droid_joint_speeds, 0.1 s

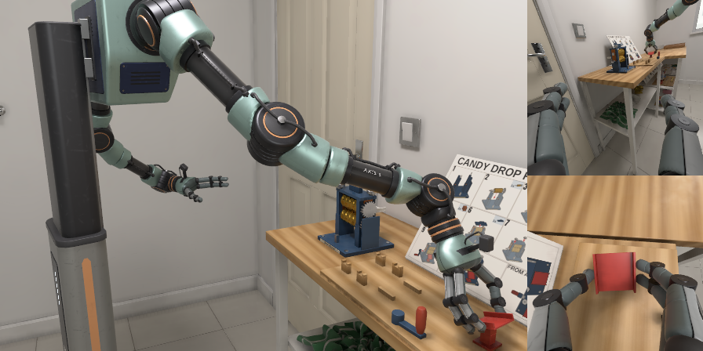R joints 21 40 40 2 -58 167, 425 -754 909, -1 -59 -81, -100 3 -1, 57, tips 0 -38 146, 12 37 147, -12 37 147. L joints -12 24 63 -54 79 132, 373 225 931, 44 -90 -2, -88 -43 -19, 126, tips 0 75 145, 12 -74 147, -12 -74 147. Torso joints 886. Base. Camera -280 -1144 1339, 52 82 -23, 84 -54 -2

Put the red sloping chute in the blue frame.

[0.00, 0.00, 0.00, 0.00, 0.00, 0.00, 0.66, 0.000, 0.130, -0.029, 0.000, -0.103, -0.014, 0.000, -0.103, -0.014, 0.00, 0.00, 0.00, 0.00, 0.00, 0.00, 0.00, 0.000, 0.000, 0.000, 0.000, 0.000, 0.000, 0.000, 0.000, 0.000, 0.000, 0.000, 0.000, 0.00]
